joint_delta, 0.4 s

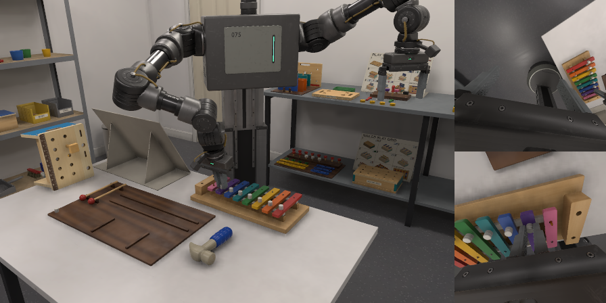R joints 73 31 -108 112 -62 -11 31, 360 -158 76, -18 18 -97, -69 -72 0, 13. L joints 129 38 -130 97 -72 28 143, 537 353 401, 0 0 -100, 0 -100 0, 110. Torso joints 817. Base. Camera 1507 -284 643, -93 12 -36, 14 99 -3

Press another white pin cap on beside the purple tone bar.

R500500500499500501499511 B500500500
